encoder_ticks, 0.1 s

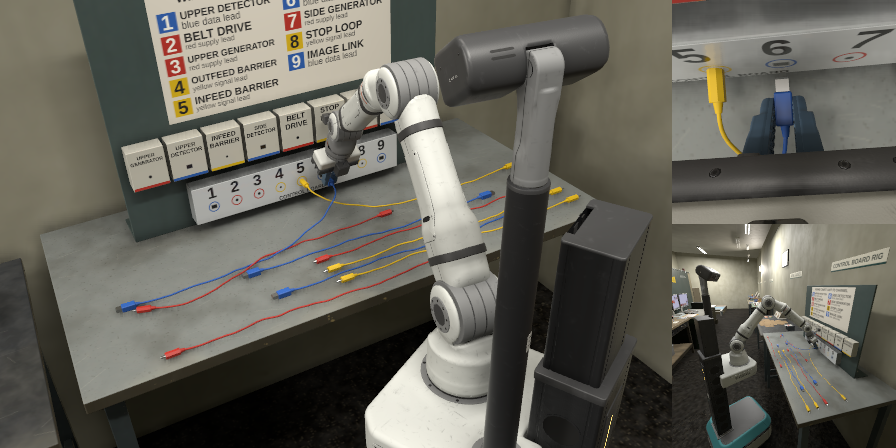R joints 32 32 96 7 22 -11, 629 -349 74, 44 -22 -87, -46 -89 0, 15. Torso joints 428. Base. Camera -336 871 936, 52 -66 -54, -81 -59 -6
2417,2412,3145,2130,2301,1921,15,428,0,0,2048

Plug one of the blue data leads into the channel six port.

2417,2419,3130,2128,2307,1922,0,428,0,0,2048
